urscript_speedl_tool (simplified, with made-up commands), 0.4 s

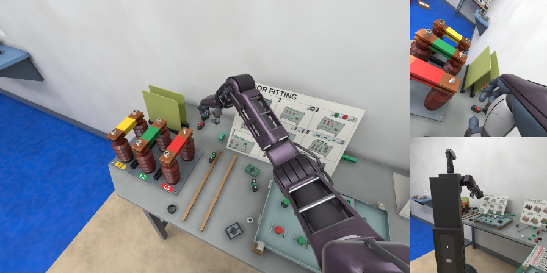R 10 489 500, -1 100 0, -71 -1 71, 17, tips 14 18 90, 14 60 92, 5 37 62, -8 34 55, -18 33 50. Base. Head -9 49. Camera 716, 0 76 65, 100 1 0

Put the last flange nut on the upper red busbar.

speedl(in_tool([0.005, -0.001, -0.002, 0.00, -0.01, 0.00]), a=5)
rq_move(199)
set_thumb([0.000, 0.000, 0.000])
set_index([0.000, 0.000, 0.000])
set_middle([0.000, 0.000, 0.000])
set_ring([0.000, 0.000, 0.000])
set_little([0.000, 0.000, 0.000])
set_base([-0.004, 0.004, 0.002])
set_head([0.00, 0.00])
